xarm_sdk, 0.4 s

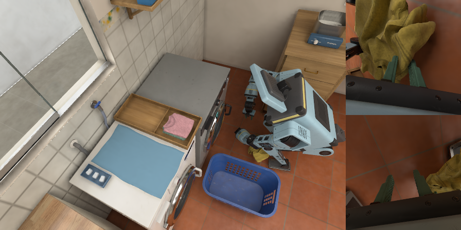R 350 -231 215, -19 0 -98, -95 26 18, 44. L 286 -22 93, -67 0 -74, 74 0 -67, 25. Base. Camera 584 1070 2023, 24 -53 -82, -95 -28 -10
right.set_servo_cartesian([349.8, -230.9, 215.4, 169.6, -2.8, -104.7])
right.set_gripper_position(338)
left.set_servo_cartesian([285.7, -22.2, 93.2, -138.1, 0.0, 89.9])
left.set_gripper_position(191)
base.move(0.0, 0.0, 0.0)

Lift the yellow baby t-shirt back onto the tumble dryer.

left.set_servo_cartesian([289.3, -21.6, 97.9, -138.2, 0.0, 90.0])
left.set_gripper_position(83)
base.move(0.1, 0.0, 0.0)
